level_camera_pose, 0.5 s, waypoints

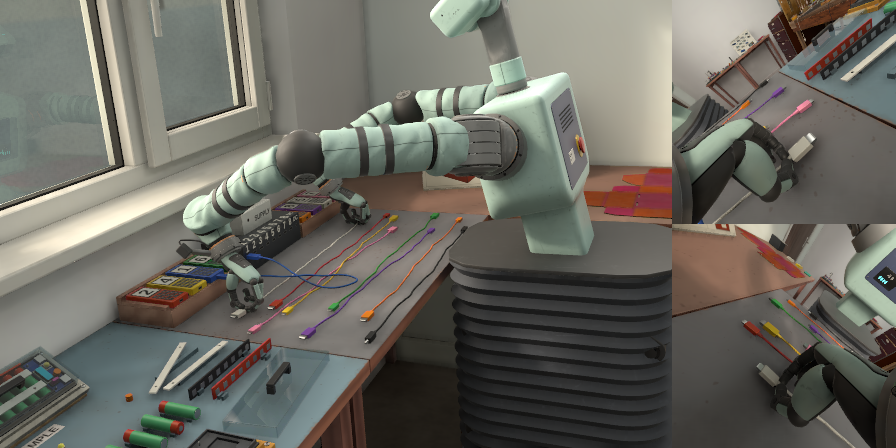R 10 574 1794, 6 99 16, 91 1 -42, 0, tips 14 33 91, 16 43 92, 5 38 53. L -223 573 1297, -9 98 -15, -90 -2 43, 0, tips 15 -33 90, 16 -46 91, 6 -37 59. Base. Camera 573, -2 30 95, 100 8 0
R503643699506599516591501458000t500500500i500500500m500500500 L444643574491598485410498543000t500500500i500500500m500500500 B500500500

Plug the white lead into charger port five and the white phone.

R503631699502599516599501484000t503515490i504484488m500500497 L449631584488599488425498566000t501491495i501508496m500500499
